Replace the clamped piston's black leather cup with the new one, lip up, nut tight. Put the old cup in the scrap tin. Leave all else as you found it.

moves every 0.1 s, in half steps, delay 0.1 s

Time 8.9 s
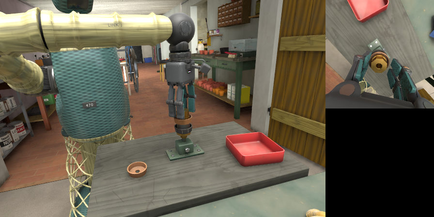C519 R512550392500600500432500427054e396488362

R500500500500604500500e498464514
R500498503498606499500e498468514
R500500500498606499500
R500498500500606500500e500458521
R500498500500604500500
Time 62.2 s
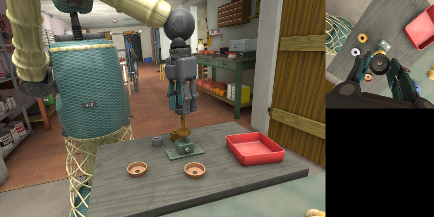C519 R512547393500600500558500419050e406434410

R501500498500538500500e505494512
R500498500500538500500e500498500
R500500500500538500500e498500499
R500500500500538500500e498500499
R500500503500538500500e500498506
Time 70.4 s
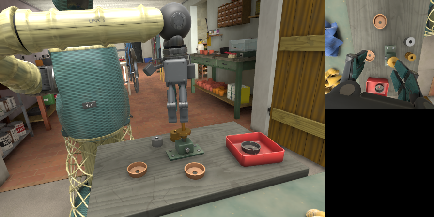C519 R506546377501600500505500600074e387490358

R439510488500462503500e443516480
R441516486502462501500e445518482
R442520487502464501500e445522482
R445528487500464500500e449528483
R449536488500464500500
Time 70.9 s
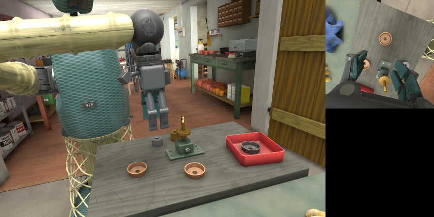C519 R490550374500600500470500595074e371495352

R454542489499464502500
R460546492500464503500e464534487
R468552494502464501500e471540488
R474556493500464500500e472538489
R481560494500464500500e484538491
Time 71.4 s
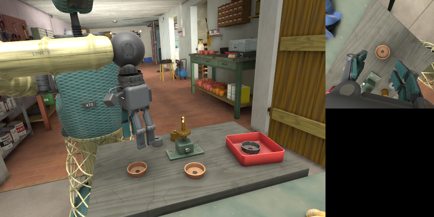C519 R478561371500600500439500580074e359504348

R487558497500464500500e488538492
R493556499500466500500e497536495
R496548499500472500500e498530496
R497532500500484500500e497518497
R500514500e503506500
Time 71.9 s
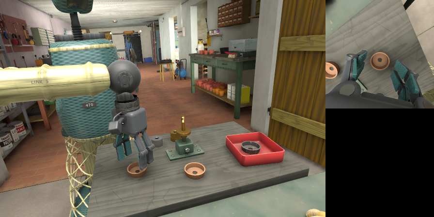C519 R474577370500600500417500556074e356514346

R502504501e503502500
R502500501500500500500e503504500
hold
R500500500
hold
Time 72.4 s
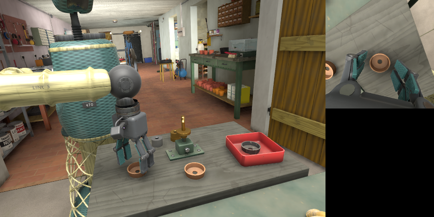C519 R474579370500600500416500554074e356515346

R500506506
R501512508
R502520507
R502524504
R502520501
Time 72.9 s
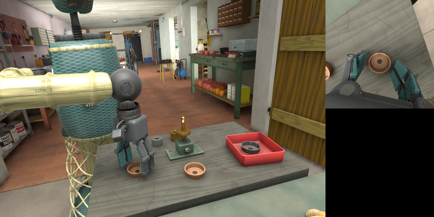C519 R475582371500600500416500554074e357516346

R500512500
hold
hold
R500500500500500500473
hold
hold
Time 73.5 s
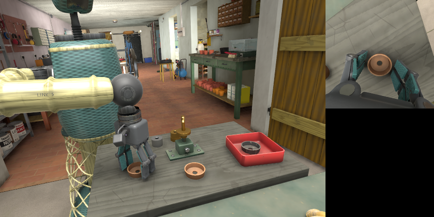C519 R475584371500600500416500554074e357517346

hold
hold
hold
hold
R502500501499500502494
hold
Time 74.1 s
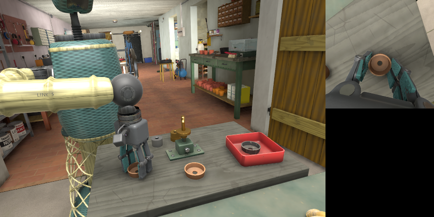C519 R475584371500600500416500554052e357517346

R500500500500500500500
hold
hold
hold
R502488501500492500500e500502500
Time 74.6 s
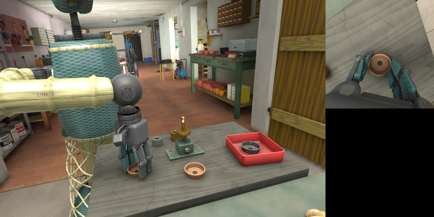C519 R475584371500600500416500554052e357517346

R502474501500484500500e500498500
R503464503500474500500
R505458504500466500500
R509458505500462500500e510482503
R512458508500462500500e513486503
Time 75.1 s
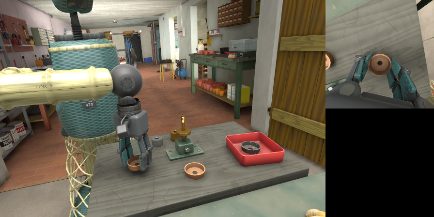C519 R475577372500600500407500538052e357514346

R515460510500462500500e517484504
R518460510500462500500e520486504
R519462511500464500500e520486504
R521466513500464500500e525486505
R522468514500462500500e529486506
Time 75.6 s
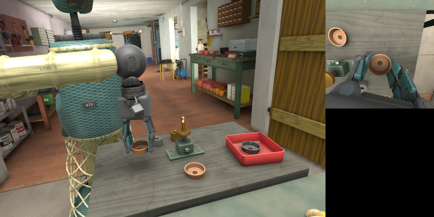C519 R479566374500600500400500503052e362510347

R524468515500462500500e527492505
R527468515500462500500e532492506
R528470516500462500500e529490506
R530472518500464500500e533490507
R530474518500464500500e533492507
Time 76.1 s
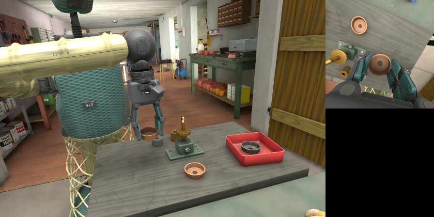C519 R486558378500600500406500467052e370507349

R530476518500462500500e535492509
R531476519500462500500e535494509
R531478519500464500500e536494510
R533480520500462500500e536496510
R534480519500462500500e538496511
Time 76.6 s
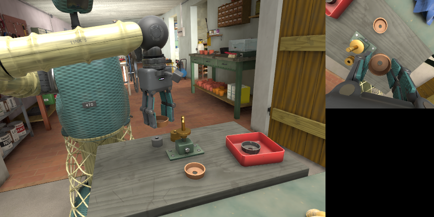C519 R495551383500600500423500436052e379505351

R536482520500462500500e538496511
R534486522500464500500e538500511
R534488522498464499500e535500512
R537490521498462499500e538498514
R537492521500462500500e538500514
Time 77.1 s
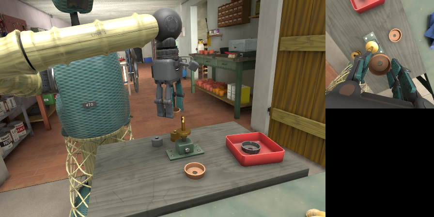C519 R504547388500600500450500413052e390504355

R534504522500464500500e535508512
R528512516500466500500e529512509
R516514509500478500500e517512504
R506512502500490500500
hold
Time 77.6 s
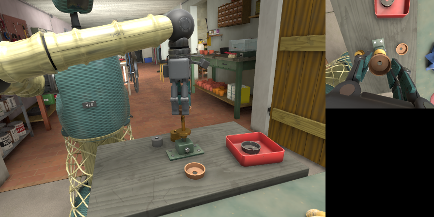C519 R512548393500600500479500402052e398506358

hold
hold
hold
R500506500
R500512500
R500514500
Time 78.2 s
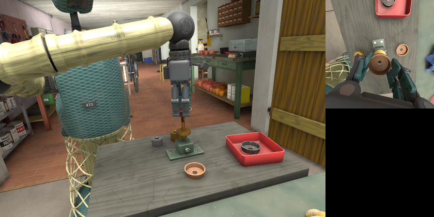C519 R512549393500600500480500402052e398507357

R500518500
R500530500e498520496
R500542500e501528496
R500546500e497526495
R500542500e498522496
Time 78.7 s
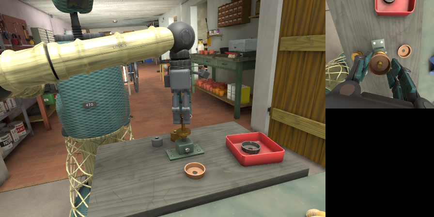C519 R512556393500600500480500402052e398511357

R500530500
R500518500
R500506500
hold
R500502500500500500500
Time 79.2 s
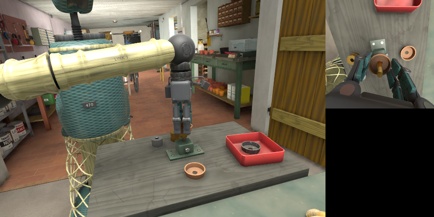C519 R512563393500600500480500402052e398514356

hold
R500502500500500500522
hold
hold
hold
R499498502
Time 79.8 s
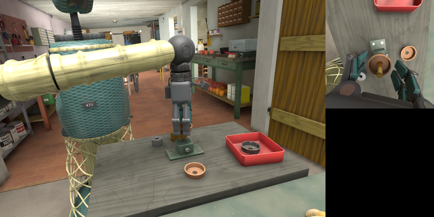C519 R512564393500600500480500402074e398514356

R499486502
R499470502e499486502
R496444505e497474503
R489428509500500500484e496464505
R475436520e484466500
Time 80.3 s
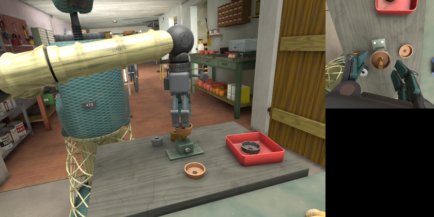C519 R511555393500600500480500402074e398511356

R457462532e474480493
R444498541e464496487
R436530547e463514484
R437558546e463530482
R444576541e467538483
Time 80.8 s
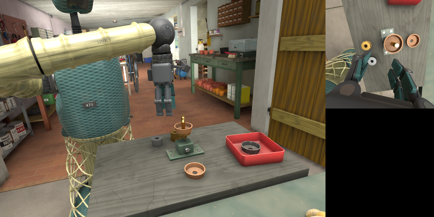C519 R498552404501600500480500402058e390507354

R456586533e479544487
R468586525e485546490
R481570516e492540493
R491552508e500532497
R497530503
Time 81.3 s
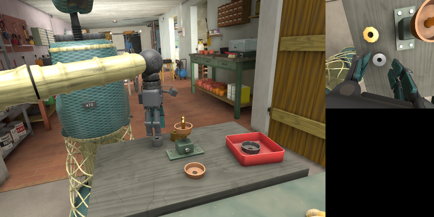C519 R489573410500600500480500402058e384518351

R500516500
hold
hold
hold
R500510500
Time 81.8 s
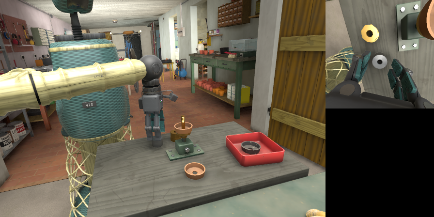C519 R488576410500600500480500402058e384521350

R500522500
R500526500
R500520500e504516501
R500510500
hold
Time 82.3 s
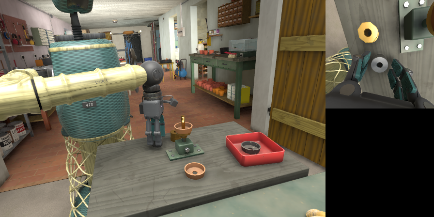C519 R488581410500600500480500402058e384523350

hold
R502500501499500502475
hold
R500500500500500500500
hold
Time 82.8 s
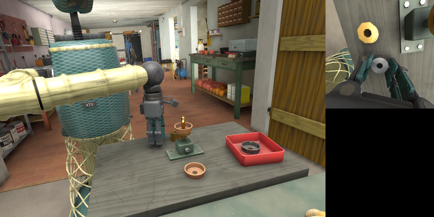C519 R489581410500600500480500402039e384523350

hold
hold
R502484501500500500493
R502466501500500500504
R504438498e499470502
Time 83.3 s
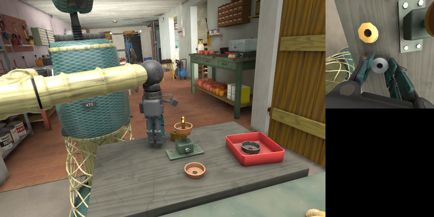C519 R489579410500600500480500402039e384523350

R508416494e502462504
R519402487e511450509
R531400479e518446513
R544408470e524452515
R555420460e530456518
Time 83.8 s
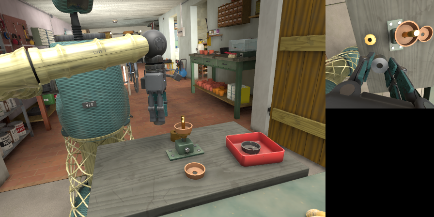C519 R494555406500600500480500402039e386511352

R566438454e538468520
R570456449e541480520
R561484457e537494516
R544504467e528502511
R524512481
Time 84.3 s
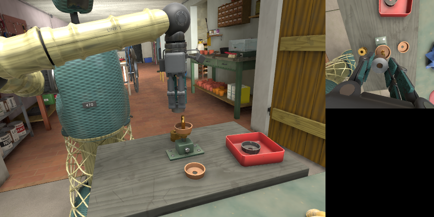C519 R510544395499600501480500402039e397504357

R508512494
hold
hold
hold
R500504500
R500510500
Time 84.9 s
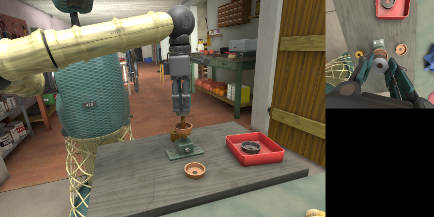C519 R512546393500600500480500402039e399505358

R500514500
R502518501
R502528501e498520496
R500538500e500528494
R498542499
